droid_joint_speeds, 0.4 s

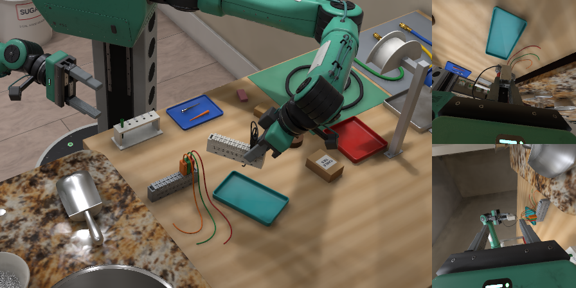R joints 66 21 -71 117 -147 30 -53, 515 177 1056, 33 94 -8, 1 -9 -100, 68. L joints 108 79 -98 83 124 -98 -88, 522 527 1017, -5 -53 -85, 99 -12 2, 19. Torso joints 549. Camera 1530 645 1973, -72 -14 -68, -25 97 7

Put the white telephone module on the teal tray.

[0.00, 0.00, 0.00, 0.00, 0.00, 0.00, 0.00, 0.38, -0.21, -0.07, -0.25, -0.30, -0.07, 0.05, -0.76, 1.00, -0.001]
